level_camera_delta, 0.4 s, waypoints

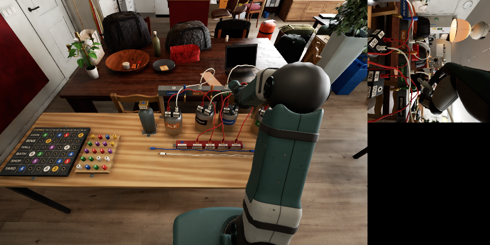R 295 549 698, 56 64 53, -49 -27 83, 1, tips 22 35 105, 18 58 108, 7 45 63. Base. Camera 949, 0 76 65, 100 0 0

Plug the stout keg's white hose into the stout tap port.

R612506606504502466499t499522486i506477483m500500500
